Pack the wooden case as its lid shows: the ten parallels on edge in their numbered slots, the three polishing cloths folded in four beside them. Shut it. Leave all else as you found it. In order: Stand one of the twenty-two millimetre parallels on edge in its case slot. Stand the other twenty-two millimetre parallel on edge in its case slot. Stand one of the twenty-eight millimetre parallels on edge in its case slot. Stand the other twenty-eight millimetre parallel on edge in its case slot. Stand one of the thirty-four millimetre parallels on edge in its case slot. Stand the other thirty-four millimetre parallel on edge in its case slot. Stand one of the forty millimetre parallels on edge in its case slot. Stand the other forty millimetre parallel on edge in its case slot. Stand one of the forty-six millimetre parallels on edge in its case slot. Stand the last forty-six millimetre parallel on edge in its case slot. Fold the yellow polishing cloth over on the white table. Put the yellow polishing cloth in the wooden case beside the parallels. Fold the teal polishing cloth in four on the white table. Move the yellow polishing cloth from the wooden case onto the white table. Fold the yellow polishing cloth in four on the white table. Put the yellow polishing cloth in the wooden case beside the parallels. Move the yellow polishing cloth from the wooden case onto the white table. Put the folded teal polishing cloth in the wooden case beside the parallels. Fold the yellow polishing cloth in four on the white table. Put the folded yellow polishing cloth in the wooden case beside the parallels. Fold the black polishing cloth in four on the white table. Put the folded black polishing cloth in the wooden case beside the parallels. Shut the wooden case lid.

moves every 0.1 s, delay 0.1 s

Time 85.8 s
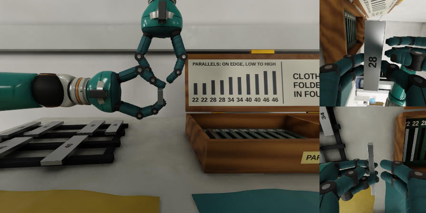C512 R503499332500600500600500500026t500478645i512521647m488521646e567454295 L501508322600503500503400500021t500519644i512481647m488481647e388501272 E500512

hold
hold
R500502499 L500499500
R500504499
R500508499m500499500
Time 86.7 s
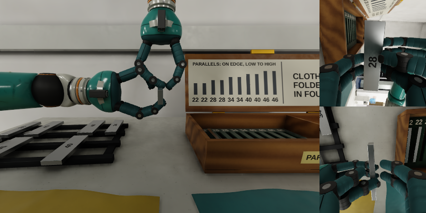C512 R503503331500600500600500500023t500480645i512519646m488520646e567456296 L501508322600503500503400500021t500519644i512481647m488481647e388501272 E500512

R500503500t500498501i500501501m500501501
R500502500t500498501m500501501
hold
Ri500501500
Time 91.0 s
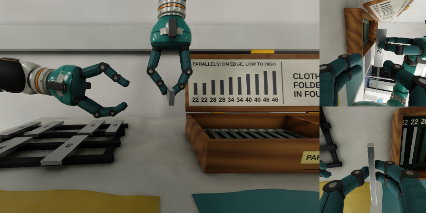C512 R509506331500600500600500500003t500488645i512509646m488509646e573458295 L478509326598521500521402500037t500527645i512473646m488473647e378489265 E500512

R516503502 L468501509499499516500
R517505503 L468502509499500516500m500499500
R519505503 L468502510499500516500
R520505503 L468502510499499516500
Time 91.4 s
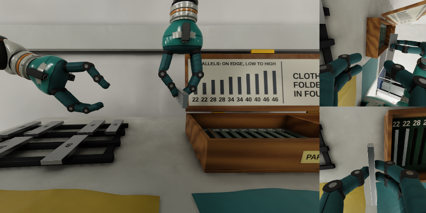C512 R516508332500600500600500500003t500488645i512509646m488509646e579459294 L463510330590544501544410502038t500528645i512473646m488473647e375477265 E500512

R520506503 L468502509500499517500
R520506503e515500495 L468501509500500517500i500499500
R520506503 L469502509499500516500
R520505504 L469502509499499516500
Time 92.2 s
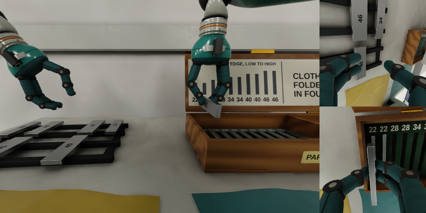C512 R533514335500600500600500500003t500488645i512509646m488509646e592462290 L434513339559581502581441504039t500528645i512472646m488473647e377465267 E500512

R519506503 L469502509499499516500
R519506503 L469503509499499516500
R518506503 L470503509499499516500e508491508
R515507503 L470504509499499515500e508492507
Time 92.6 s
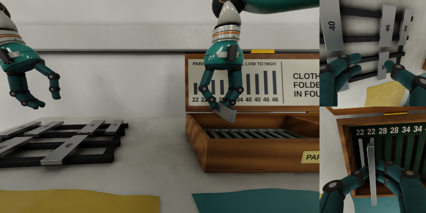C512 R542517336500600499600500500003t500488645i512509646m488509646e598464287 L420514343538593502593462505040t500529645i512472646m488472647e380462270 E500512

R512508502 L472506508500500513500
R509508502501500500500 L474509507500500511500
R505510500 L476512506499500509500
R503511500 L477513506499500507500
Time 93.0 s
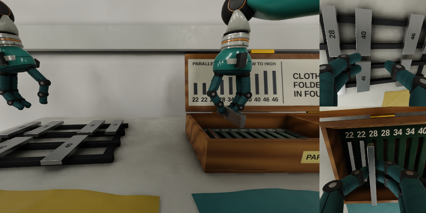C512 R548520337500600500600500500003t500488645i512509646m488509646e601465285 L407517347519598501598481506040t500529645i512472646m488472647e383460273 E500512

R502510501 L478513506500500506500
R501510500 L478513505500500506500
R500509500 L478513505500500506500
R500508500 L479513505500500506500
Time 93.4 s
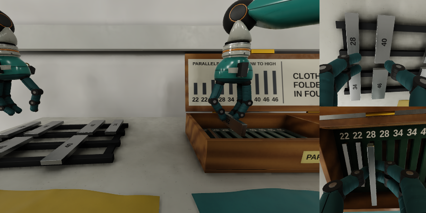C512 R549525337500600500600500500003t500488645i512509646m488509646e602468285 L396523350509600500599491506040t500529645i512472646m488472647e385463275 E500512

R500505500 L481511505500500505500
R500503499 L485509504500500505500
L491505502
R501500500 L495502501
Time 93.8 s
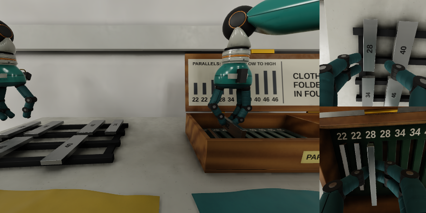C512 R549528337500600500600500500003t500488645i512509646m488509646e602469285 L388528352501600500600499506040t500529645i512472646m488472647e387465278 E500512

hold
R500500500
hold
L500500500
Rt500530482m500475486
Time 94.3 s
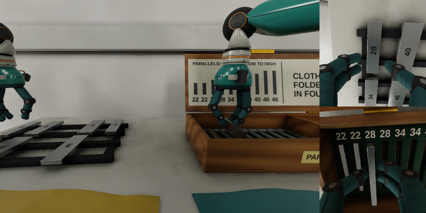C512 R549529337500600500600500500003t500488645i512509646m488509646e602469285 L387528353500600500600500506040t500529645i512472646m488472647e387465278 E500512

hold
R500498500
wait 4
R500500500499500499500 L500501500
R499503500e497497502 L500504500
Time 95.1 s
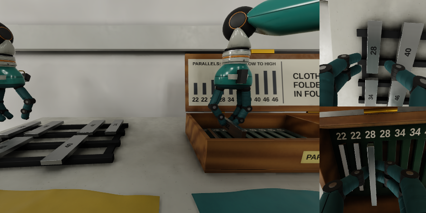C512 R549528337500600500600500500003t500488645i512509646m488509646e602469285 L387528353500600500600500506040t500529645i512472646m488472647e387465278 E500512

R499506499499500499500 L500507501
R500507499498500498500 L501508501
R500507500498500498500 L501509501
R499507500 L500511501
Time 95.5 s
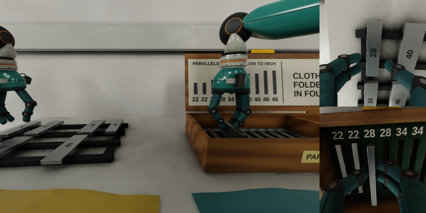C512 R549531337502600498600498500003t500488645i512509646m488509646e601469286 L387531353500600500600500506040t500529645i512472646m488472647e388466278 E500512

R500506500 L500511501
R500505500 L500509500
R500505500 L500508500500500501500
R500505500 L500508500
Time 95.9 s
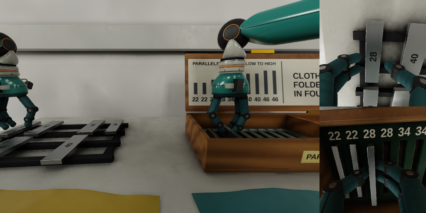C512 R549534337503600497600497500003t500488645i512509646m488509646e600471286 L387536353500600500600500506040t500529645i512472646m488472647e388469279 E500512

R500505500 L500508500
R500504500 L500507500
R500503500 L500505500
hold
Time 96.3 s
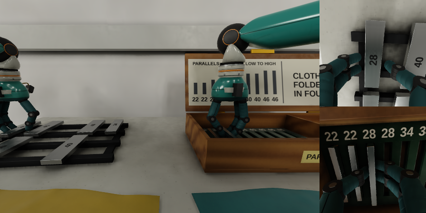C512 R549536337503600497600497500003t500488645i512509646m488509646e600472286 L387539353500600500600500506040t500529645i512472646m488472647e389470279 E500512

R500500500
Lm500499500
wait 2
Rt500516493i500487495m500487494 Lt500492500i500508500m500509500
Rt500499500i500499500m500499500 Lt500489500i500511500m500512500
Rt500499500i500501500m500501500 Lt500489500i500511500m500512500
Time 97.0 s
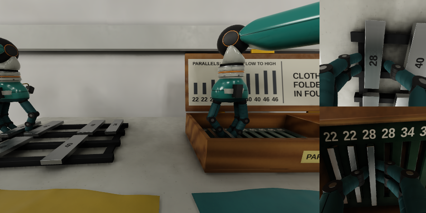C512 R549537337503600497600497500004t500488645i512509647m488509646e600472286 L387539353500600500600500506033t500526645i512475646m488475647e389470279 E500512

Rt500498500i500503500m500503500 Lt500488500i500512500m500512500
Rt500498499i500504499m500504499 Lt500494498i500504499m500505498
Rt500498499 Lt500482491i500513494m500514493
Ri500502500m500502500 Lt500470483i500522489m500523488
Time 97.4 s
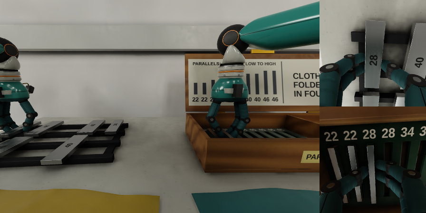C512 R549537337503600497600497500011t500484645i512512646m488512646e600472286 L387539353500600500600500506024t500521647i512481648m488481648e389470279 E500512

Ri500503500m500503500 L500501500t500475487i500519492m500520491
Lt500478490i500516493m500517493
Rt500500501
hold
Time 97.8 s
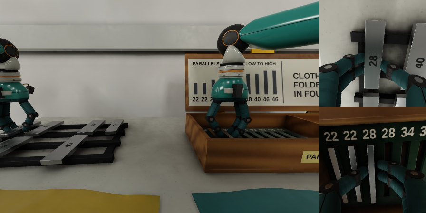C512 R549537337503600497600497500015t500483645i512515646m488515646e600472286 L387539353500600500600500506022t500520645i512481646m488481646e389470279 E500512

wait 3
R500501500
Rt500499500
hold
hold
L500499500
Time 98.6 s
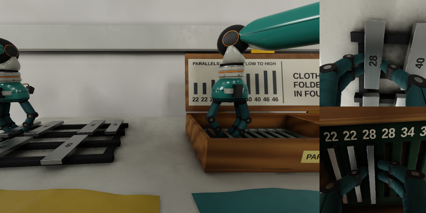C512 R549537337503600497600497500015t500484645i512516646m488516646e600472286 L387539353500600500600500506022t500520645i512481646m488481646e389470279 E500512

R500499500 L500497500
R500497500 L500493500
R500494499 L501488499t500477489i500518493m500519493
R500490499 L504483499500500499500t500474487i500520492m500521491
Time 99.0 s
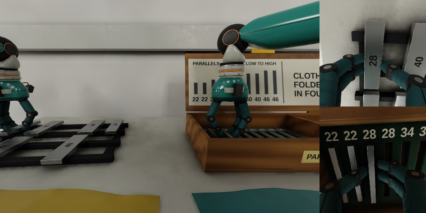C512 R549536337503600497600497500016t500483645i512516646m488516646e600472286 L387538353500600500600500506022t500520645i512481646m488481646e389470279 E500512

R499487499t500499500i500502500m500501500 L508481498500500497500t500471485i500523490m500524490
R499482499 L516480496500500494500t500470484i500524490m500525489
R498478498t500497500i500503500m500503500 L524481494501500491500
R497473496501500501500 L533482491501500489500
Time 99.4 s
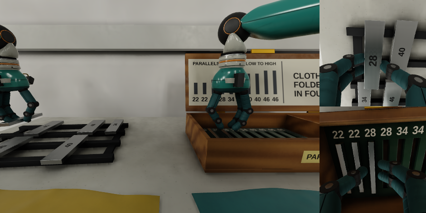C512 R548529336503600497600497500018t500482645i512517646m488516646e600470286 L392530352506600500600494506022t500519645i512481646m488481646e387467278 E500512

R496471495501500502500t500496500i500504500m500504500 L537482490501500488500
R493471495501500502500 L539483490501501487500e492493491
R489473496501500501500 L538483490501501486500e493494492
R484477496 L538483490501501486500e493497492
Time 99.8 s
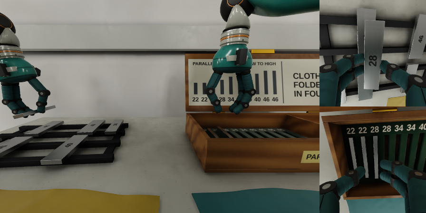C512 R546517335501600499600499500025t500478645i512521646m488520646e601464286 L409522347524597502597476505022t500519644i512481646m488481646e383464274 E500512

R478480496 L537485489501501486500e493500493
R474484496 L535489489500501484500e493503493
R472484497 L534491490501500483500e493503493
R471486497 L533494490501500483500
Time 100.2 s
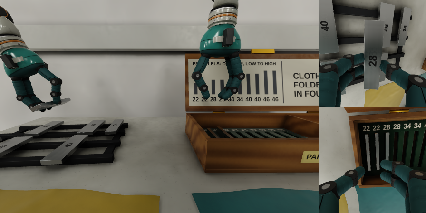C512 R536508333500600500600500500026t500478645i512521646m488521646e595460288 L426517342545589502589455504022t500519644i512481646m488481646e380463270 E500512

R470485497 L533493490501501482500
R471487497 L533496489500501482500
R471486497e477489506 L533496489501501482500
R472488497 L533496490501501482500
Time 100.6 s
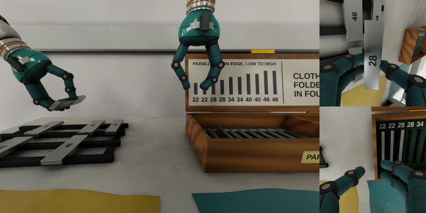C512 R522502332500600499600500500026t500478645i512521646m488521646e585457292 L441514337567574502574433503022t500519644i512480646m488481646e377467267 E500512

R473490498 L533496489501501482500
R475493498 L533495489501501482500
R477496498 L533496490501501482500
R480499499 L534497490501501482500
